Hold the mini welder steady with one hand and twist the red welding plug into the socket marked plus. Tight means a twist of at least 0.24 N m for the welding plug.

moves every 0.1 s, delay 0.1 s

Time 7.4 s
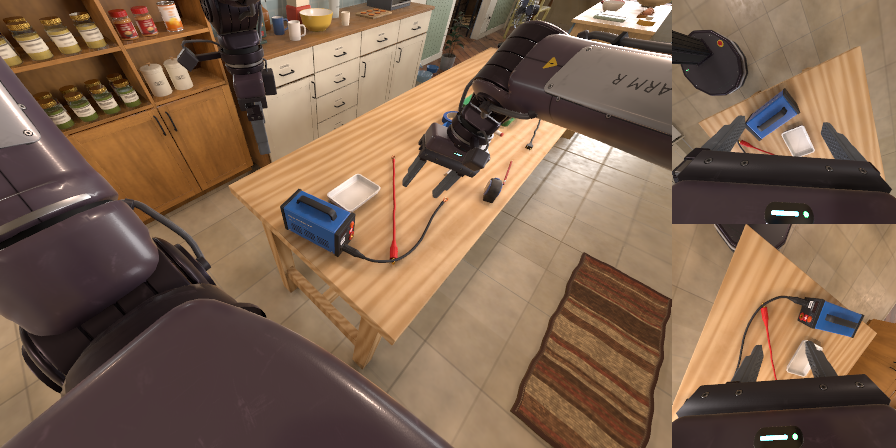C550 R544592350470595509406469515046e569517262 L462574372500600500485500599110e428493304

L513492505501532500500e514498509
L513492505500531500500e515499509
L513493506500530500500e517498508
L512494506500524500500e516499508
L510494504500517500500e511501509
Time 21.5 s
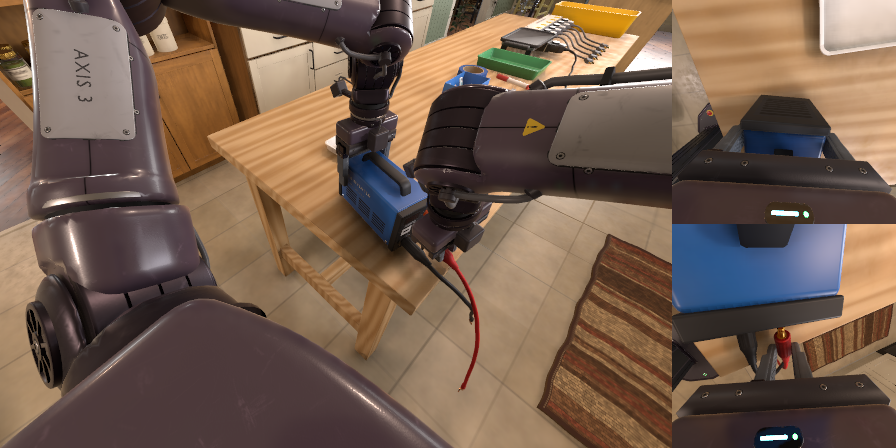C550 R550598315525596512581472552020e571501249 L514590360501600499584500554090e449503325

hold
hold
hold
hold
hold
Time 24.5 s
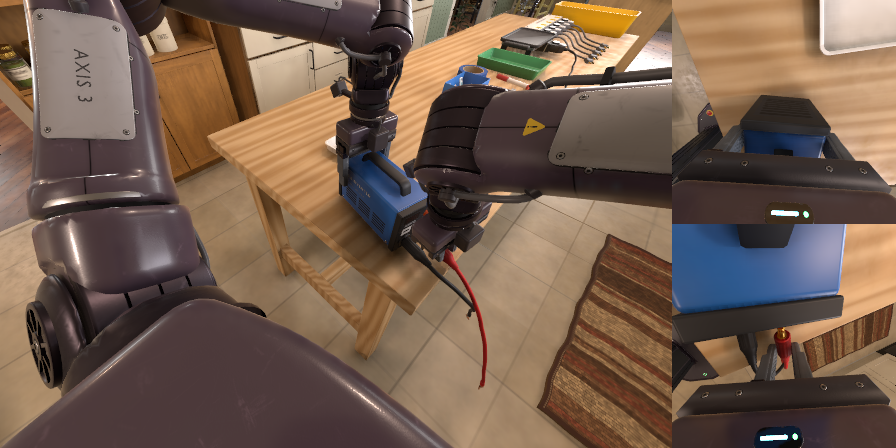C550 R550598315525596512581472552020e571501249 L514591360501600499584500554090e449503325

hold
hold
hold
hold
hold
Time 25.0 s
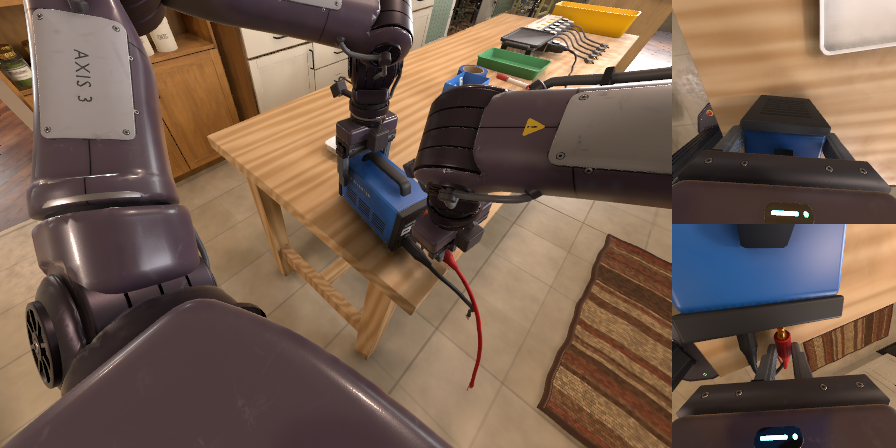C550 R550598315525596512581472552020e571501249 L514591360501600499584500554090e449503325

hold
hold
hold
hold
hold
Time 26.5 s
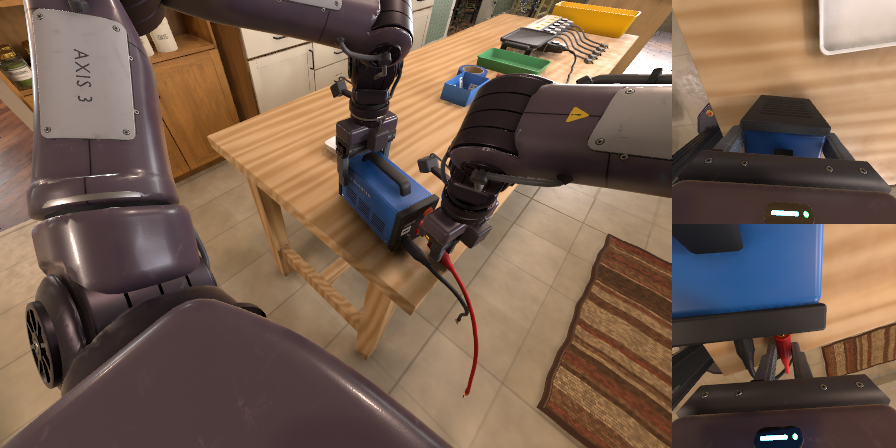C550 R550602316503600503584496554020e581507250 L514591360501600499584500554090e448503325

R497508498
hold
hold
hold
hold
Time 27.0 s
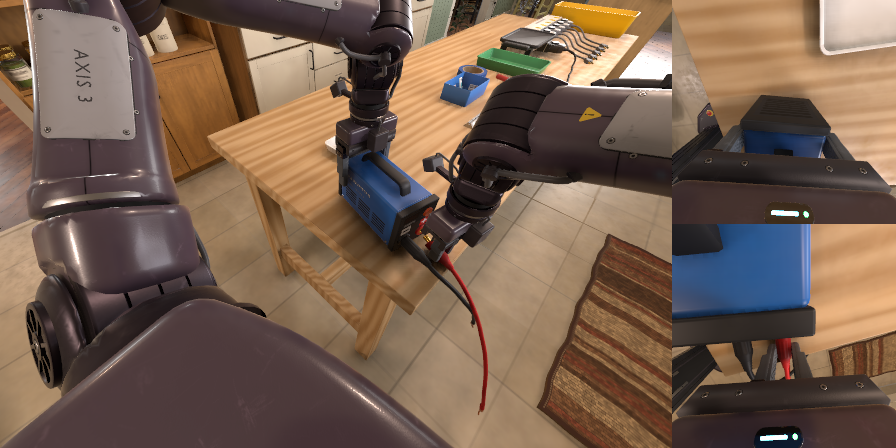C550 R550602317500600502584499554020e581508250 L514591360501600499584500554090e448503325

hold
hold
hold
hold
hold
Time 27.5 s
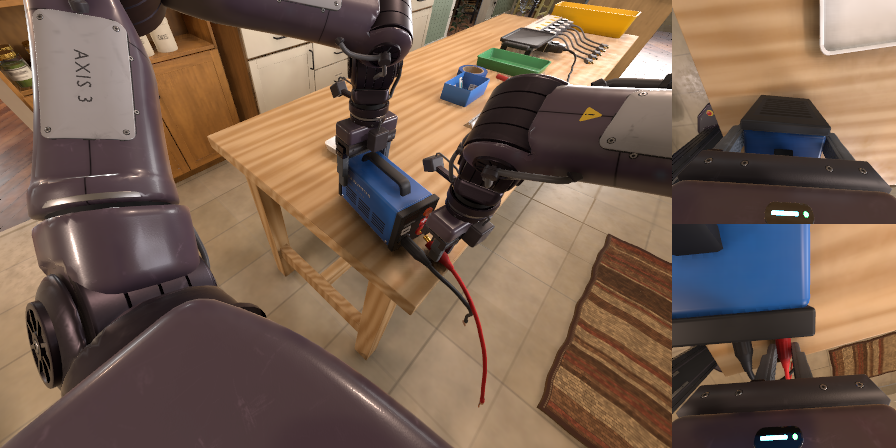C550 R549602317500600502584499554020e581508250 L514591360501600499584500554090e448503325

hold
hold
hold
hold
hold
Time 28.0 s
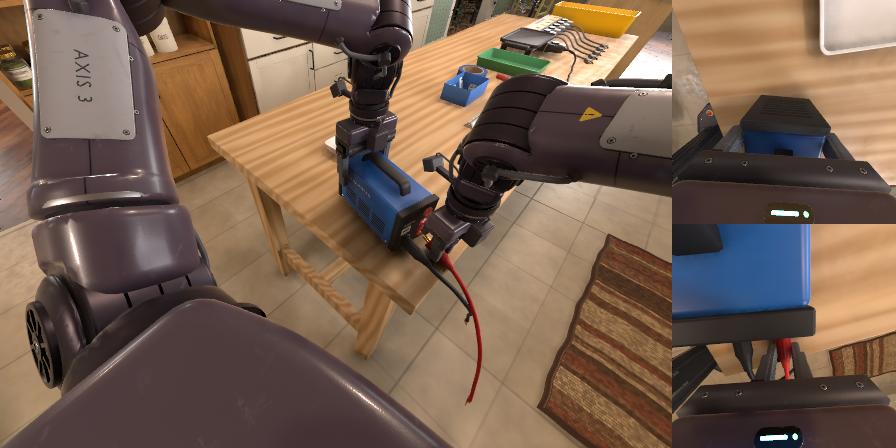C550 R549602317500600502584499554020e581508250 L514591360501600499584500554090e448503325

hold
hold
hold
hold
hold
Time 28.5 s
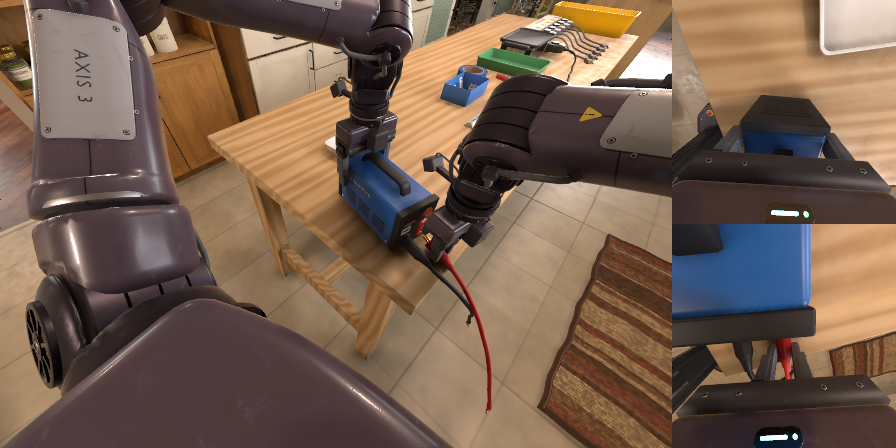C550 R549602317500600502584499554020e581508250 L514591360501600499584500554090e448503325

hold
R498507497500500501506
R498508497
R498509497
R498511497499500501500
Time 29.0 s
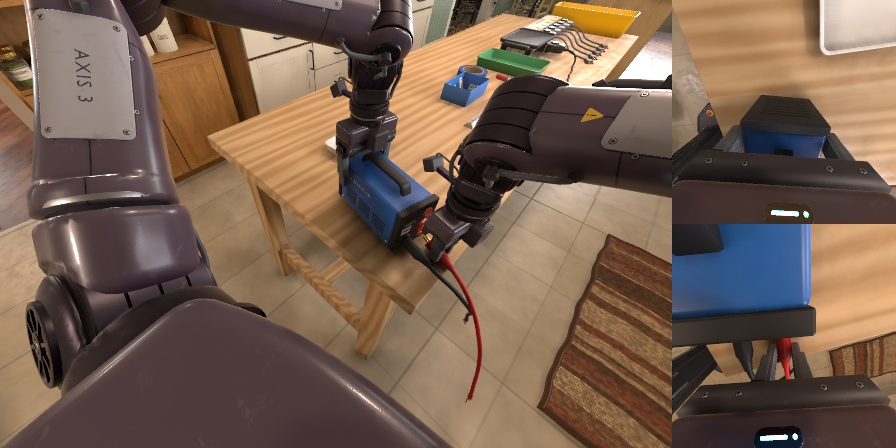C550 R549603317500600502584499554020e582508250 L514591360500600500584500554090e449503325

R499512497499500501506
R499511497
hold
hold
hold
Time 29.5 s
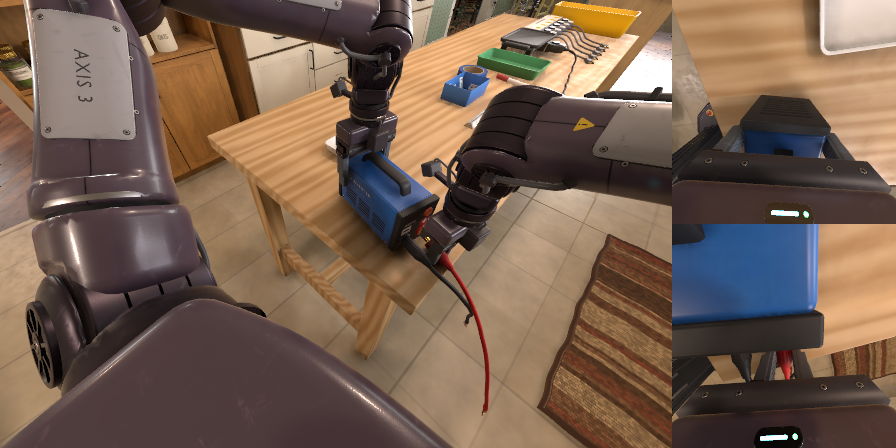C550 R549605317499600502584500554021e582509251 L514591360501600499584500554090e449503325

hold
hold
hold
hold
hold
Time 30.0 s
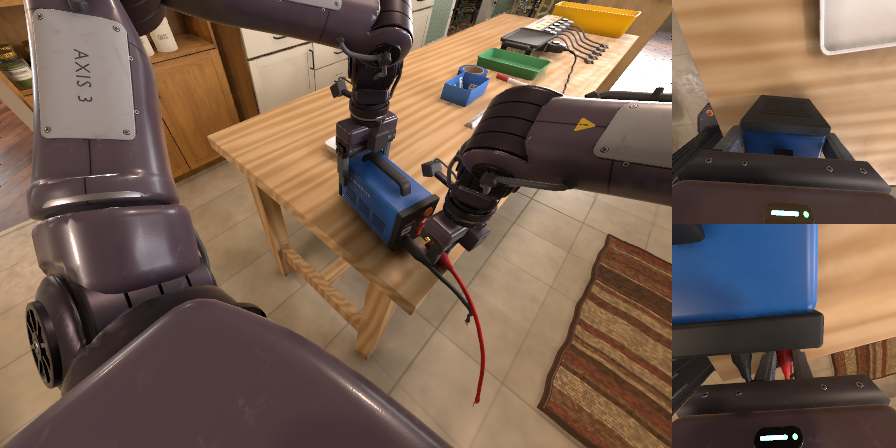C550 R549605317499600502584500554020e583510251 L514591360501600499584500554090e449503325

hold
hold
hold
hold
hold
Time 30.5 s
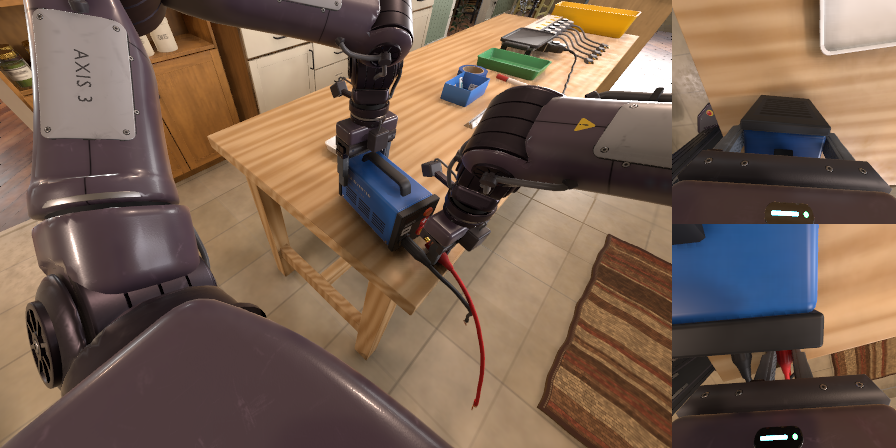C550 R549605317499600502584500554020e583510251 L514591360501600499584500554090e449503325

hold
hold
hold
hold
hold
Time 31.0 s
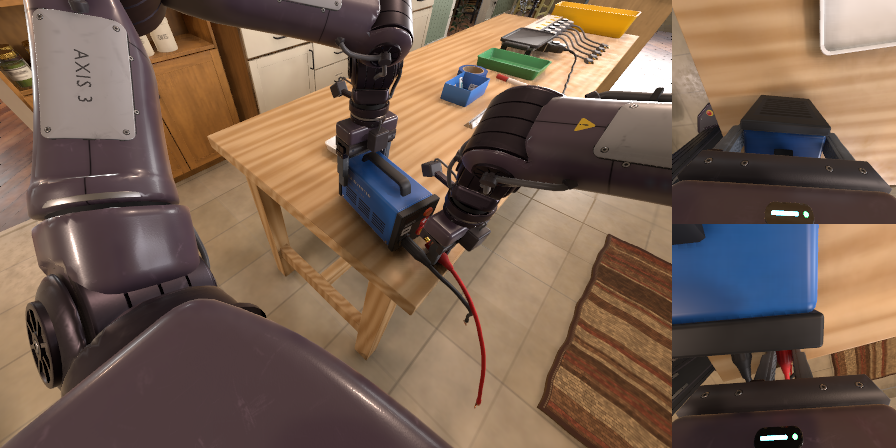C550 R549605317499600502584500554020e583510251 L514591360501600499584500554090e449503325

hold
hold
hold
hold
hold
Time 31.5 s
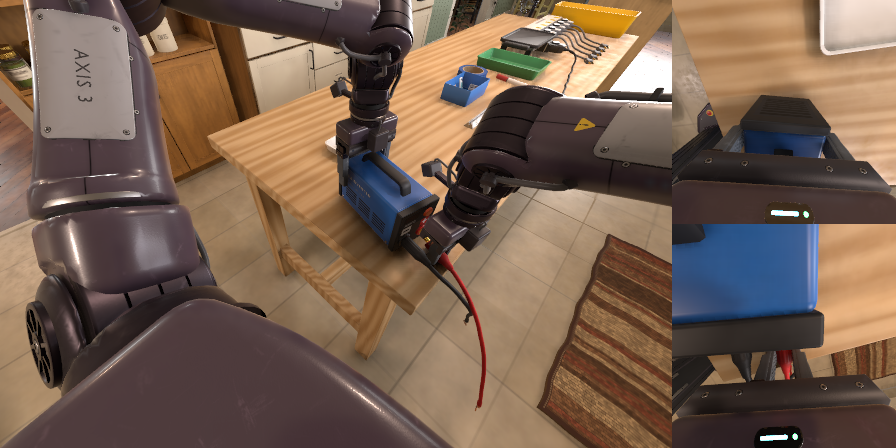C550 R549605317499600502584500554020e583510251 L514591360501600499584500554090e449503325

hold
hold
hold
hold
hold
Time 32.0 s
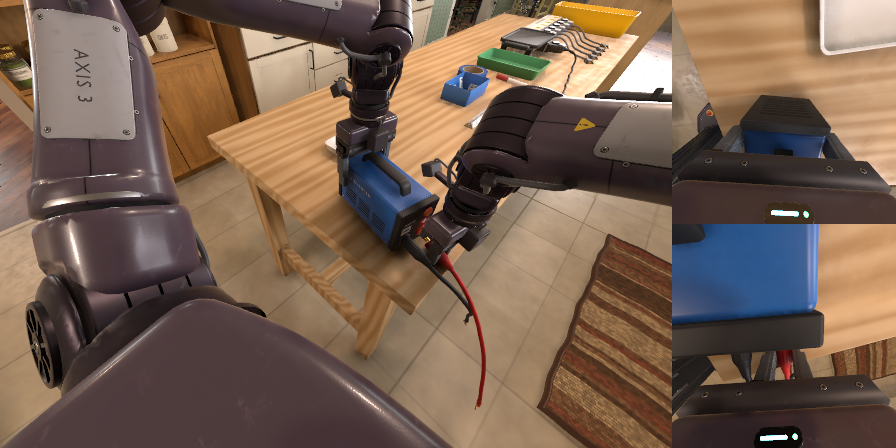C550 R549605317499600502584500554020e583510251 L514591360501600499584500554090e449503325

R500503498504500502500
R500502499509500505500
R500502500511500507500e526505483
R499501500512500508500
R499501500512500508500
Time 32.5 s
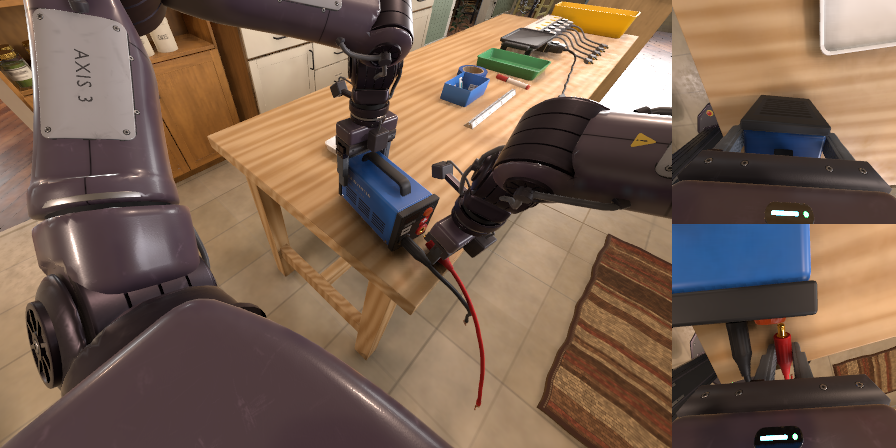C550 R549605317491598515584500554021e590510246 L514590360500600500584500554090e449503325

R499501500511500507500
R499501500507500504500
hold
hold
hold
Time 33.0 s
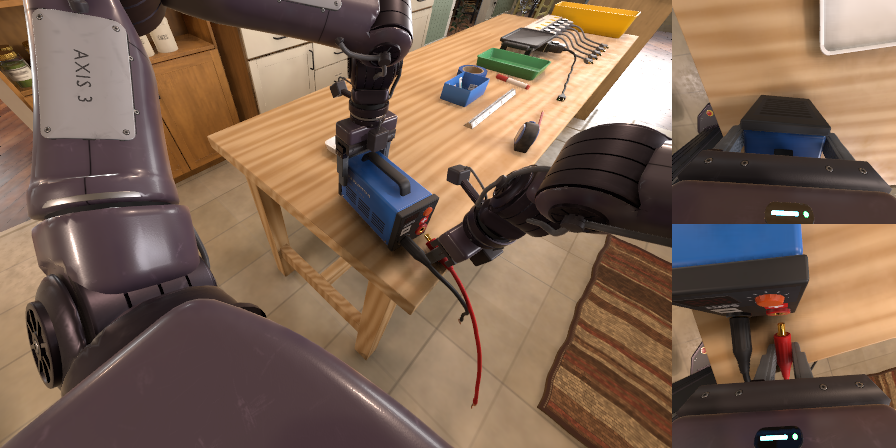C550 R549605317483595527584500554021e599513239 L514591360501600499584500554090e448503325

hold
hold
hold
hold
hold
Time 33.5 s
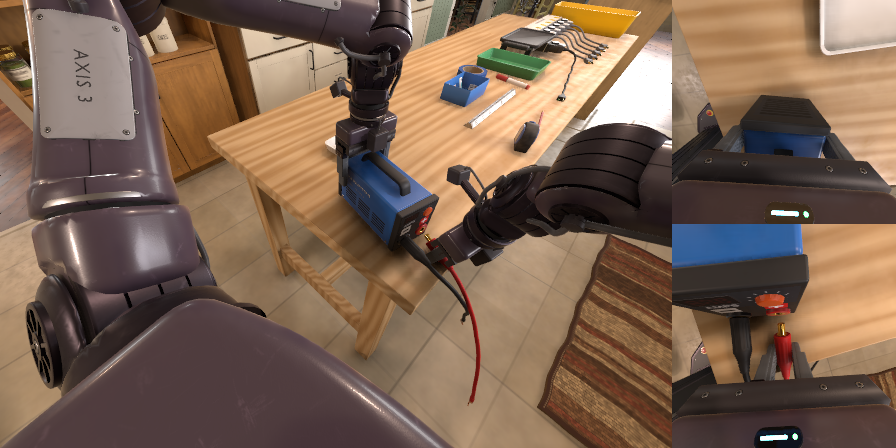C550 R549605317483595527584500554020e599514239 L514591360501600499584500554090e448503325

hold
hold
hold
hold
hold
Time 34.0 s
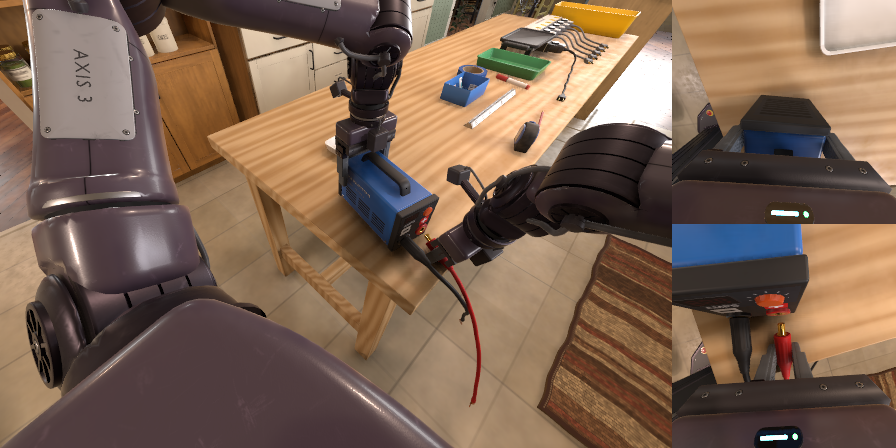C550 R549605317483595527584500554020e599514239 L514591360501600499584500554090e448503325

hold
R499502499501500500490
hold
hold
hold
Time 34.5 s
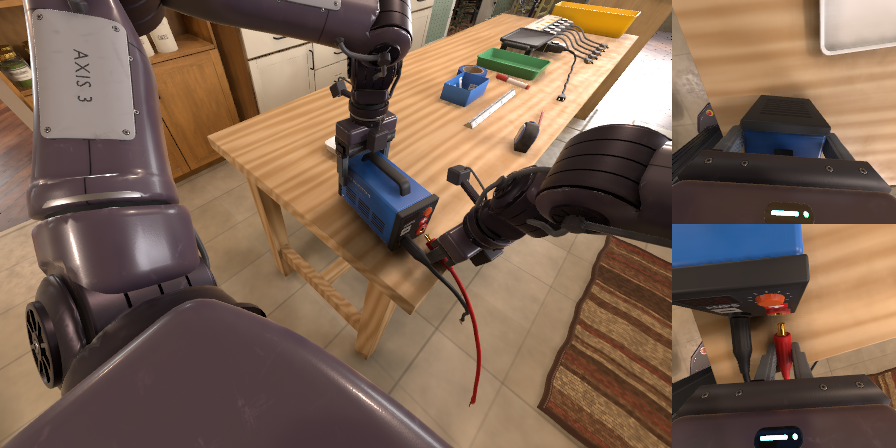C550 R549605317483595527584500554020e599514238 L514591360501600499584500554090e448503325

R500500499500500499500
R500498499499500498500
R501496498498501493500
R502494497496502487500
R502493497495502485500e468482517
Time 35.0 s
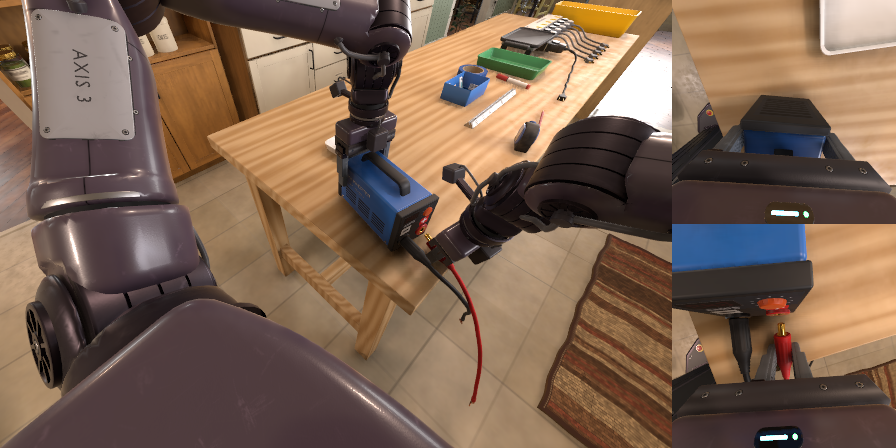C550 R549603317493597524584493553020e594510241 L514591360501600499584500554090e448503325

R502494497495502485500e466484517
R502494496495502485500e465487517
R502494496495502485500
R501495496496501488500
R501497497497501491500
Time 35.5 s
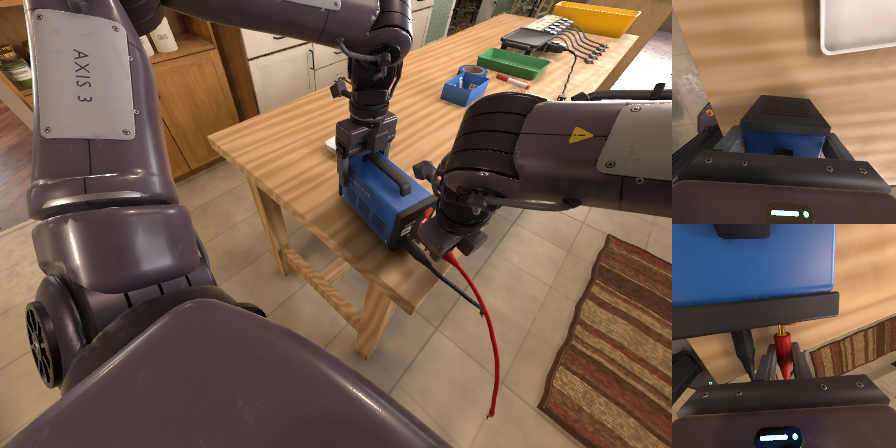C550 R550601316519597515582475552020e577503249 L514591360501600499584500554090e449503325

R501497498498501495500
R500499498499500498500
R501499498
hold
hold
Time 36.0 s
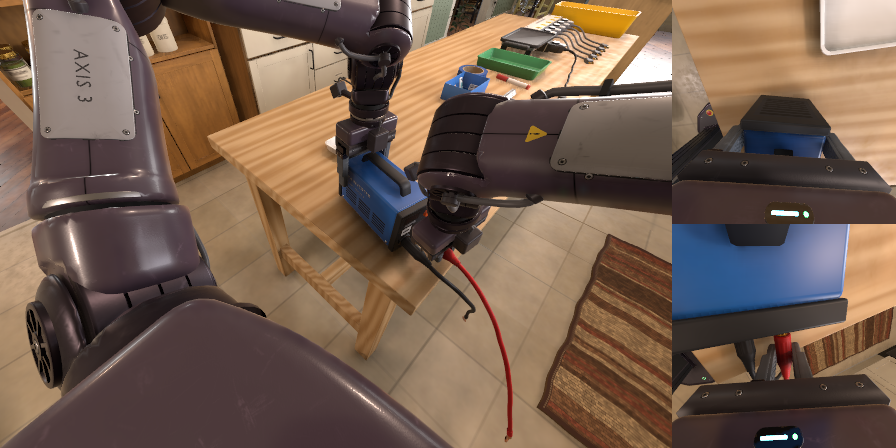C550 R550600316524596514581472552020e573503250 L514591360501600499584500554090e448503325

hold
R500499499
hold
R500500499
hold
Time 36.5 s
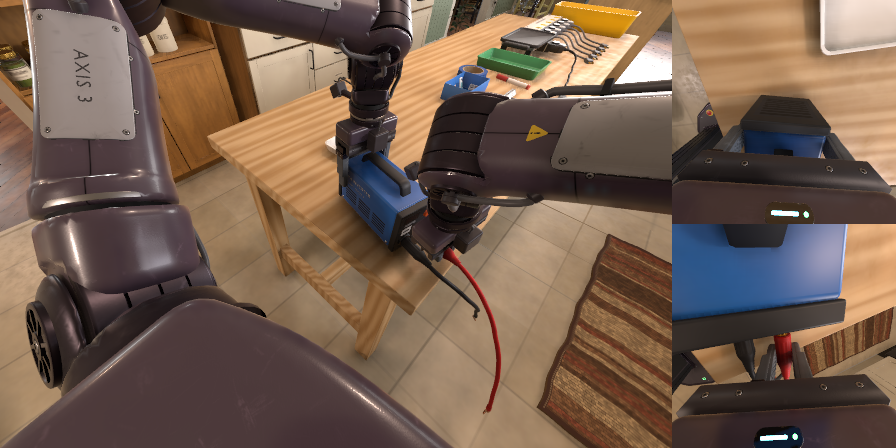C550 R550601316524596514581472552020e573503250 L514591360501600499584500554090e448503325

hold
hold
hold
hold
hold
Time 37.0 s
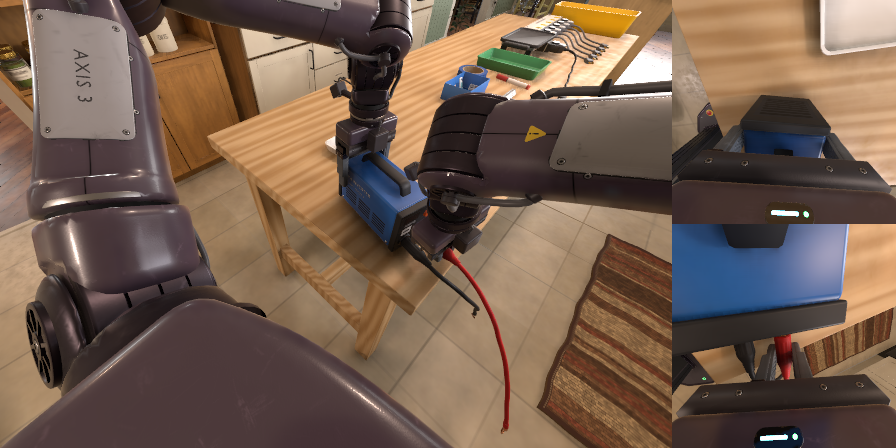C550 R550601316524596514581472552020e573503250 L514591360501600499584500554090e448503325

hold
hold
hold
hold
hold
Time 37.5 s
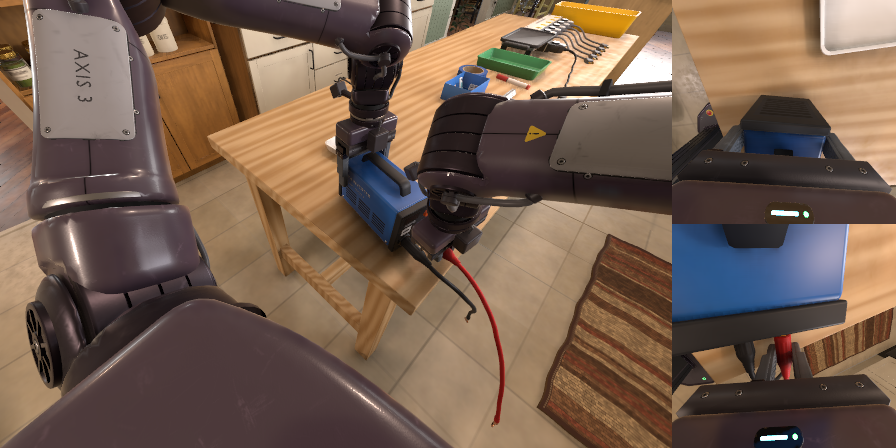C550 R550601316524596514581472552020e573503250 L514591360501600499584500554090e448503325

hold
hold
hold
hold
hold
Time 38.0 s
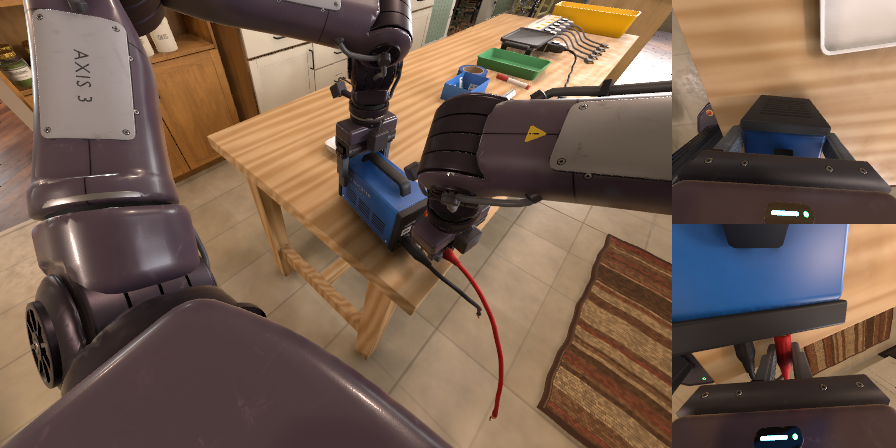C550 R550601316524596514581472552020e573503250 L514591360501600499584500554090e448503325

hold
hold
hold
hold
hold
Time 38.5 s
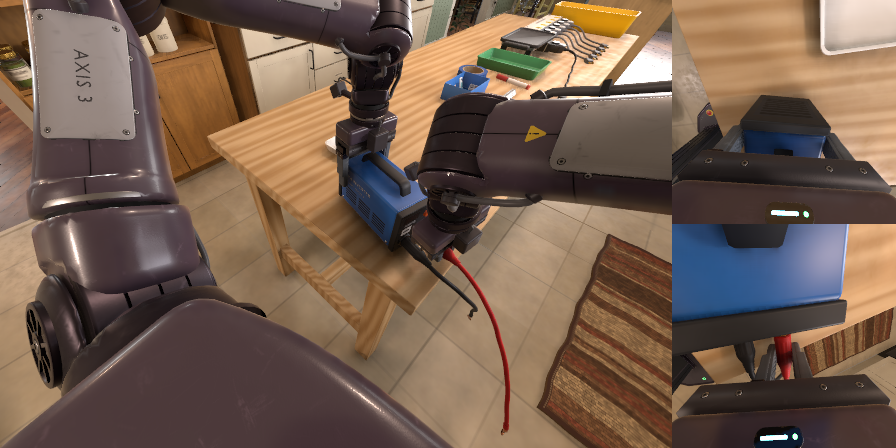C550 R550601316524596514581472552020e573503250 L514591360501600499584500554090e448503325

hold
hold
hold
hold
hold
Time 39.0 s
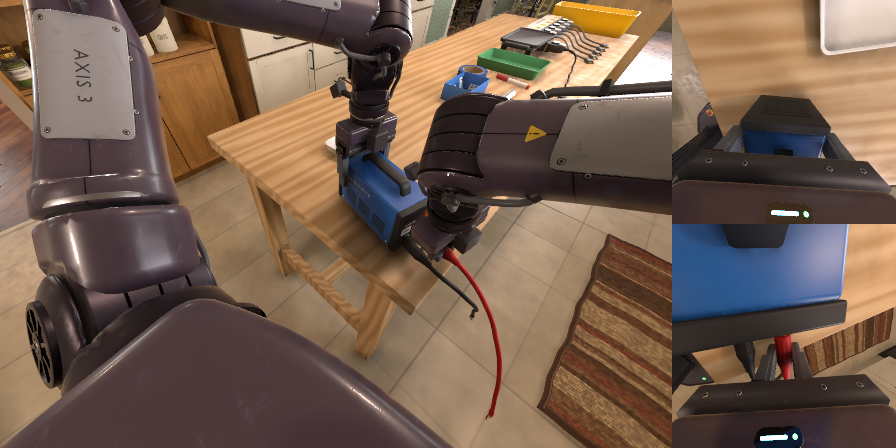C550 R550601316524596514581472552020e573503250 L514591360501600499584500554090e448503325

hold
hold
hold
hold
hold
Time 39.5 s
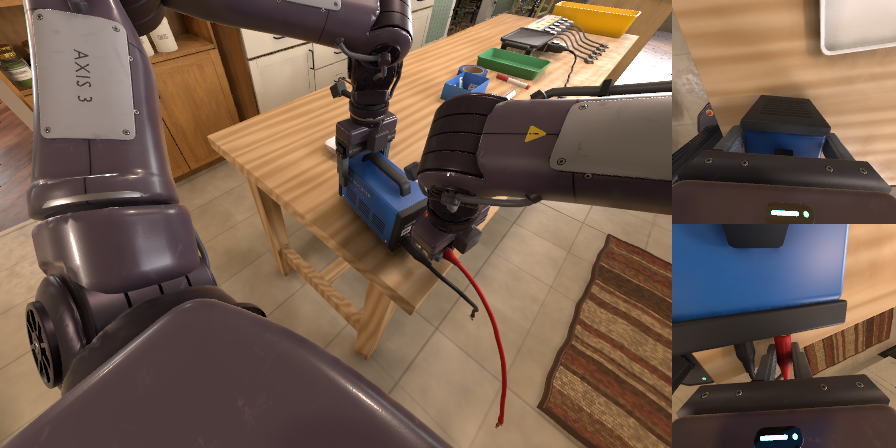C550 R550601316524596514581472552020e573503250 L514591360501600499584500554090e448503325

hold
hold
hold
hold
hold
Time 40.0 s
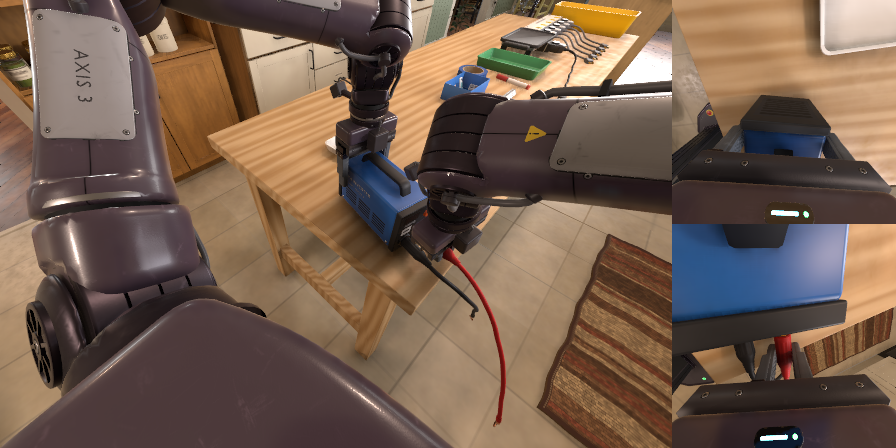C550 R550601316524596514581472552020e573503250 L514591360501600499584500554090e448503325

hold
R499498500499499502500
R497497502499499504500
R497497502
R497498502
hold
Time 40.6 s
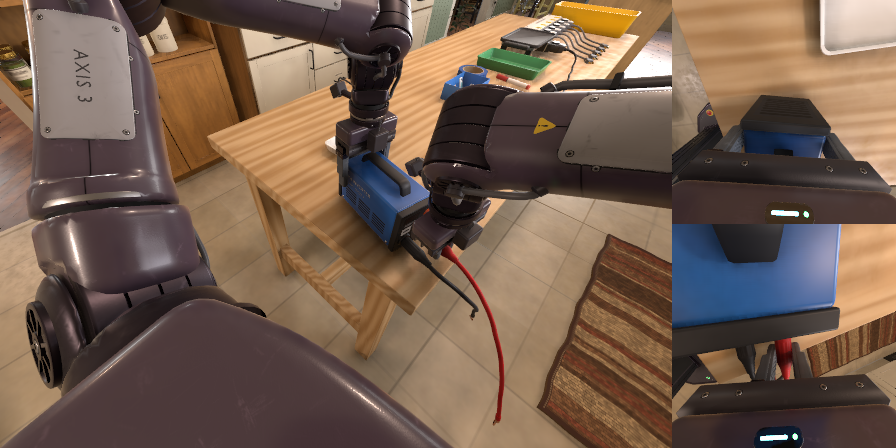C550 R549600317520597513581476553020e574503250 L514591360501600499584500554090e448503325

R499498500
R500499500
R500500500
hold
R499500499
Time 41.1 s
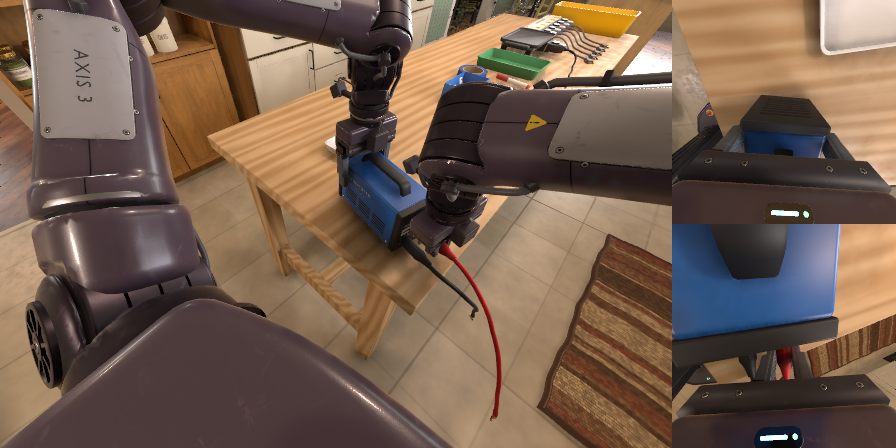C550 R549600318520597513581476553020e573504251 L514591360501600499584500554090e448503325

R499499499
R499498499
hold
R500497500
R500498500
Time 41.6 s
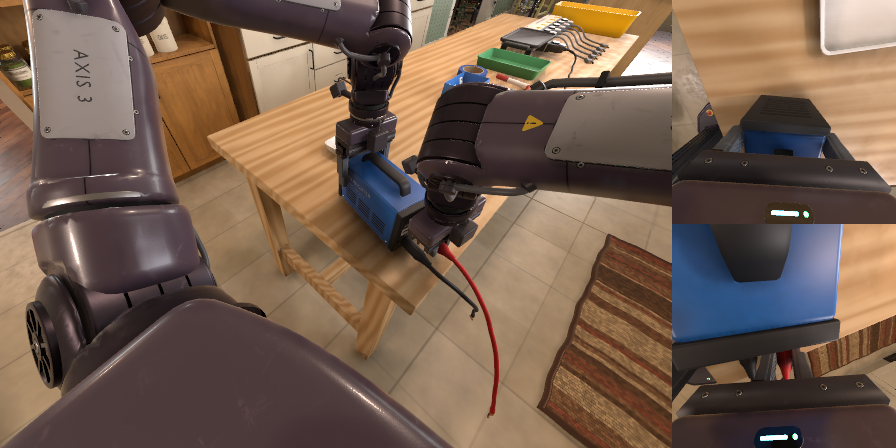C550 R548600318520597513581476553020e573504251 L514591360501600499584500554090e448503325

hold
R499499500
hold
hold
R499498500
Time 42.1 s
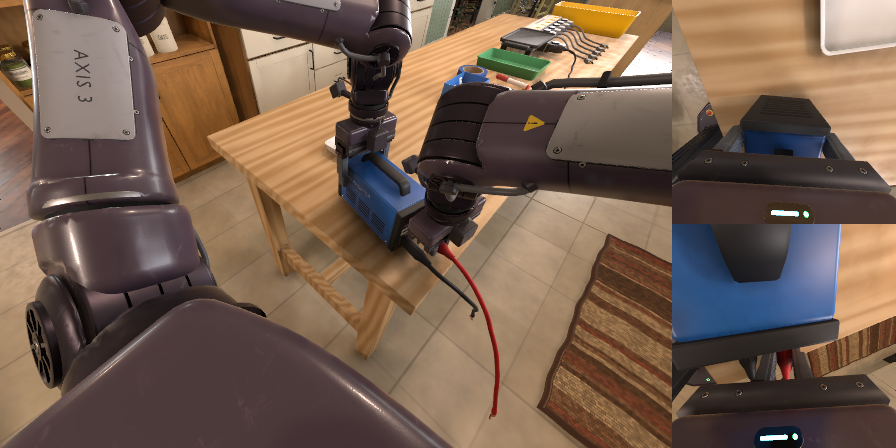C550 R548600319520597514581476553020e573504251 L514591360501600499584500554090e448504325

hold
hold
hold
hold
hold
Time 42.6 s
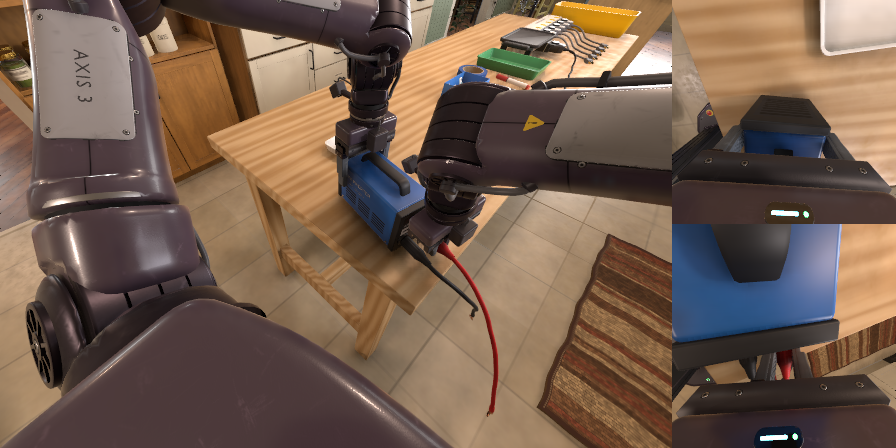C550 R548600319520597514581476553020e573504251 L514591360501600499584500554090e448503325

hold
hold
hold
hold
hold
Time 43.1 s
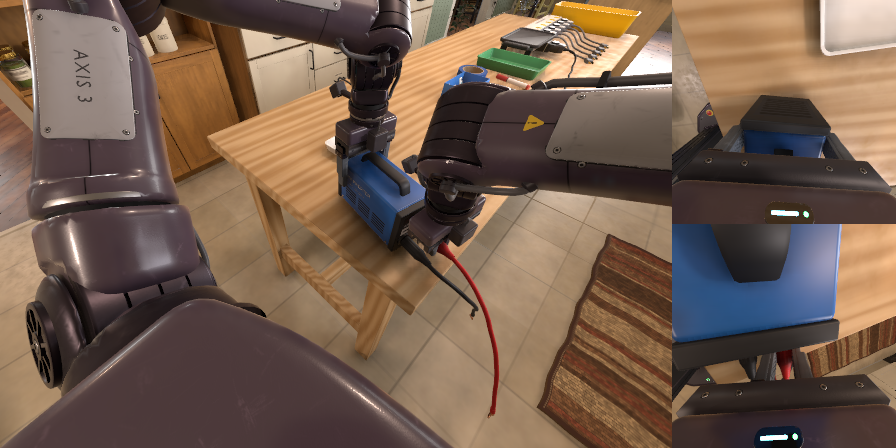C550 R548600319520597514581476553020e573504251 L514591360501600499584500554090e448503325

hold
hold
R498498501
R497498503
R496498504
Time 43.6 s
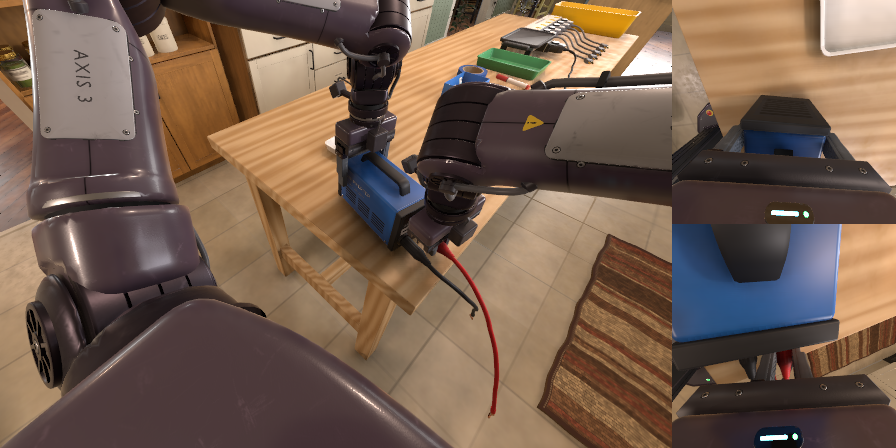C550 R548600319520597514581476553020e573504251 L514591360501600499584500554090e448504325

R496498504 L502498497501500500500
R495498504 L502498496
R495498504
R495498504
R496498504497501500500
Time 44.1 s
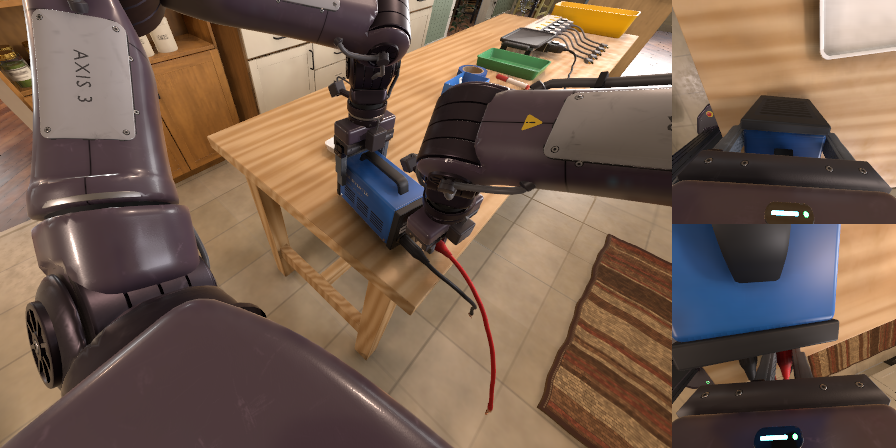C550 R547600320519597516581476553020e573505252 L513591361500600500584500555090e448503325

R496497503493501505500
R495497501489501511500
R495498500486501516500
R495498500485501517500e501512509
R495498500485502517500
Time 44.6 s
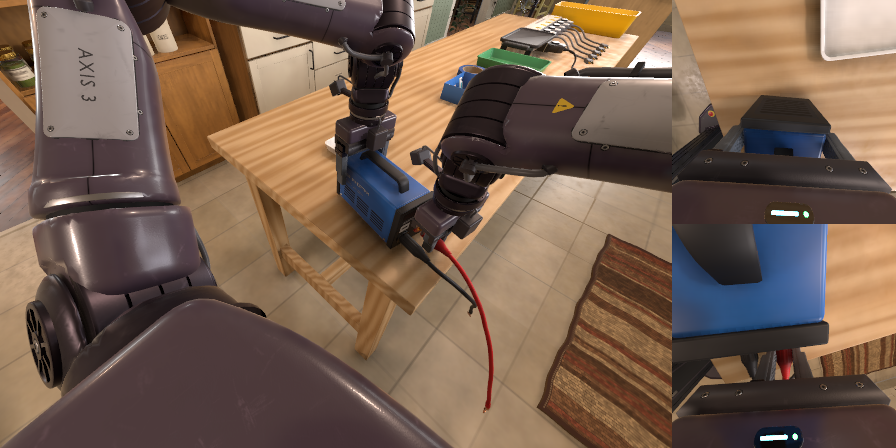C550 R547600320500600500584500555021e577508253 L513591361499600500583501555090e449503325

R494498501489500516500
R494498501491500517500
R495498501490500518500
R495499500490500518500
R495499500490500517500
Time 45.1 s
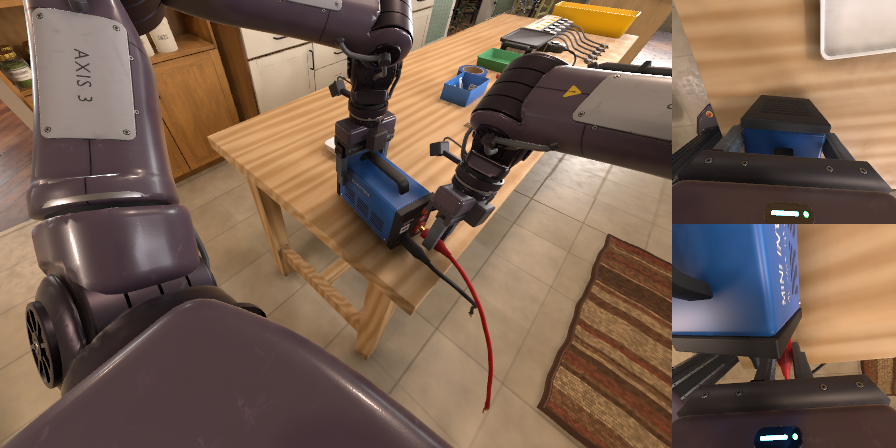C550 R546600320475595482580531552021e578513256 L513591361499600501583500555090e449503325

R495499500490501517500
R495498500491501517500
R495498499491501517500
R496498499490501517500
R496497499490501517500e496521510
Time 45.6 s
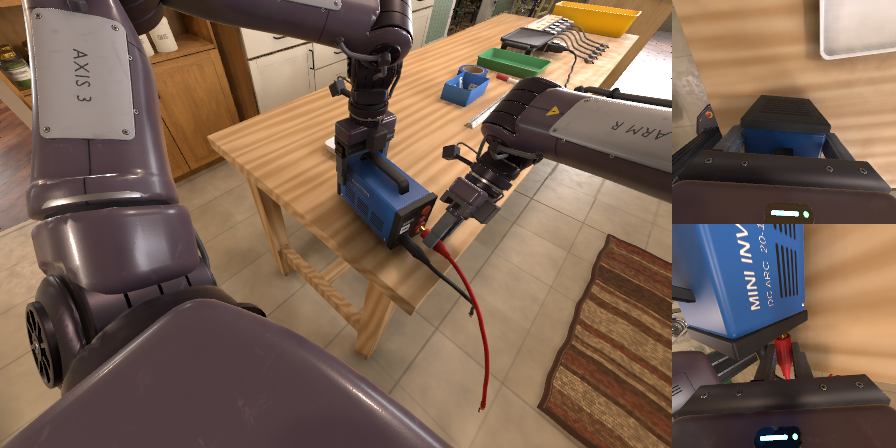C550 R545599319449579466566562543021e575521261 L513591360500600501584500555090e448503324

R496497499491501517500e502523508
R497497499491501516500e504525507
R497497499491501515500
R497497499494501510500
R498498499
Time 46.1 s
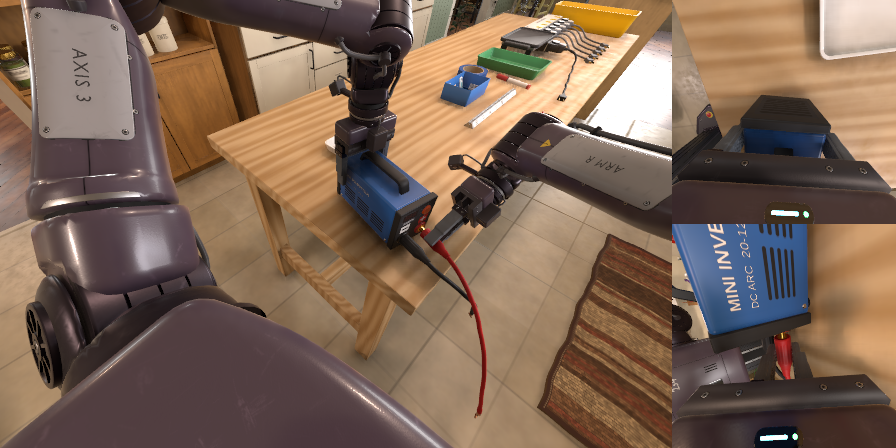C550 R544598319430555454546584530020e575532265 L513590360500600501584500555090e448503324

hold
hold
hold
hold
hold
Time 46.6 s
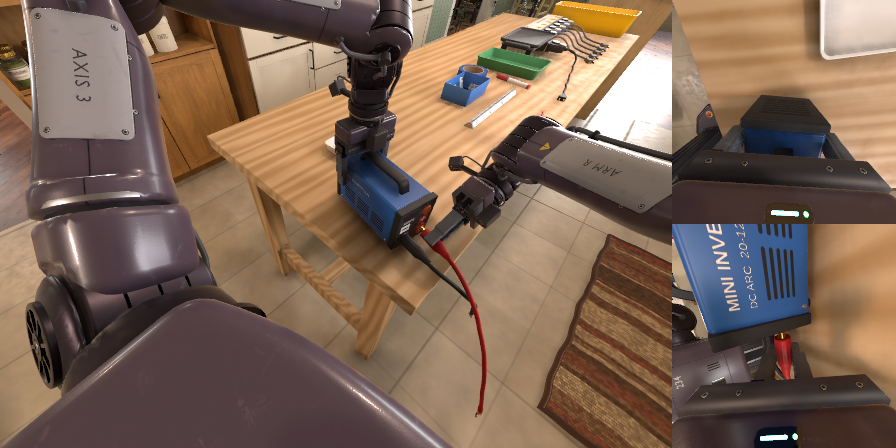C550 R544599319430554454545584530020e575533265 L513590360500600501583500555090e448503324

hold
hold
hold
hold
hold
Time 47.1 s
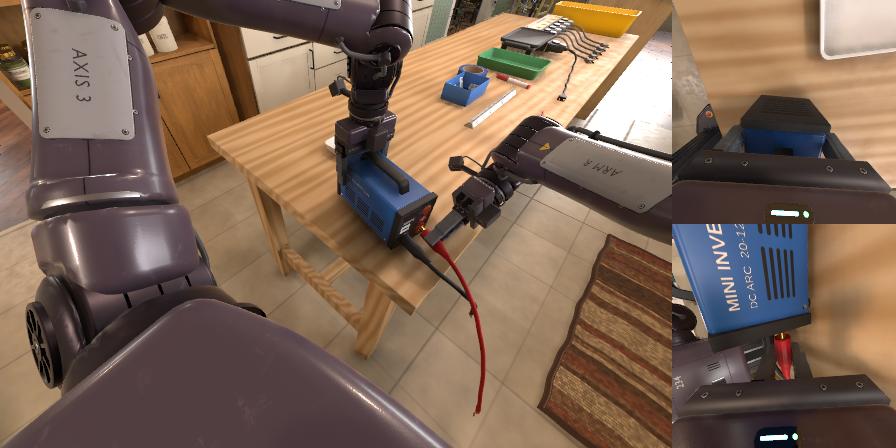C550 R544599319430554454545584530020e576533265 L513590360500600501583500555090e448503324

hold
hold
hold
hold
hold
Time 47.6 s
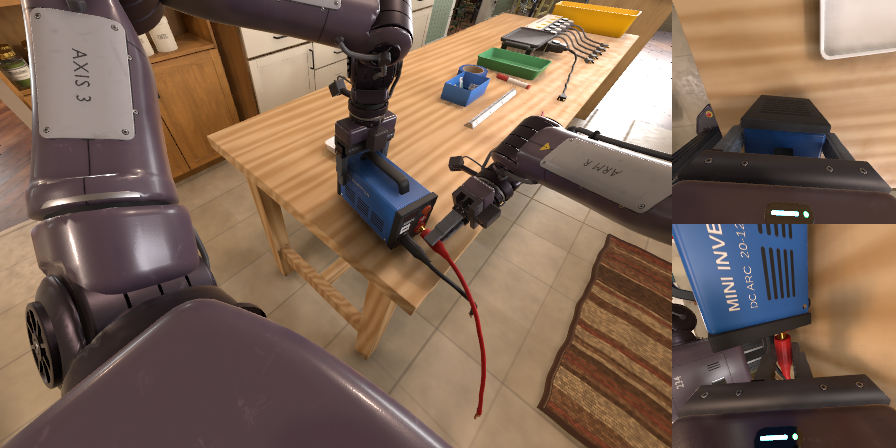C550 R544599319430554454545584530020e576533265 L513590360500600501583500555090e448503324

hold
hold
hold
hold
R499498499499500501500
R500498499498496497500e491504505
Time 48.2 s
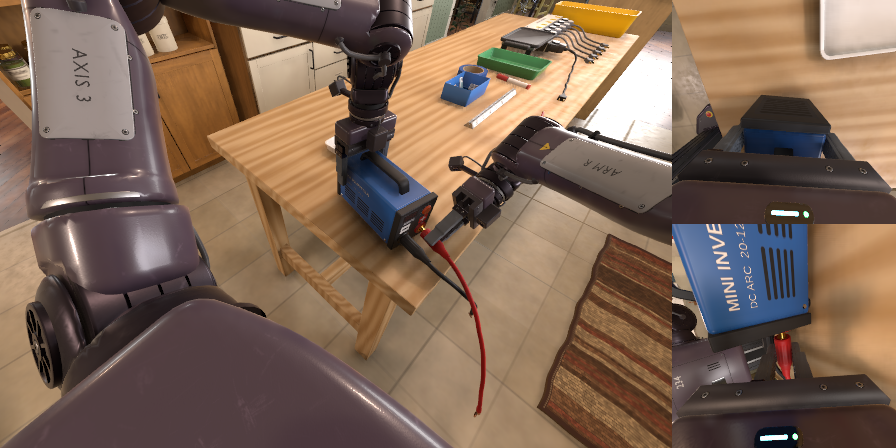C550 R544599319430554454545584530020e575533266 L513590360500600501583500555090e448503324

R502497499497492493500
R501497500499494493500e487501505
R500498500502498495500
R500499499503500496500
R499499500502500496500e499498500
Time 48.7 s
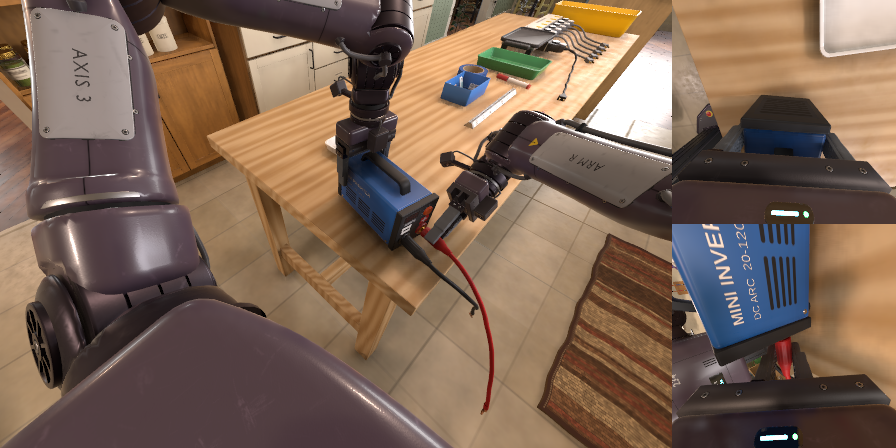C550 R545598320439560448550580533020e571531266 L514590360500600500584500555090e448503324

R498498501500500500500
R498498500498500504500
R499498500499500502500
R499498501501500498500e501502499
R498498501501500500500
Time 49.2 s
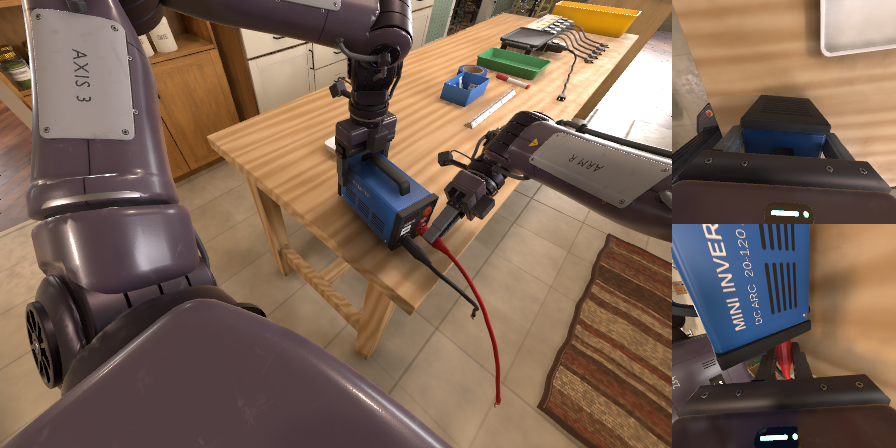C550 R544598321439560447550580533020e571532267 L514591360500600500584500555090e448503325

R497498501499501503500
R497498502499501501500
R497498502501501499500
L502498496
hold
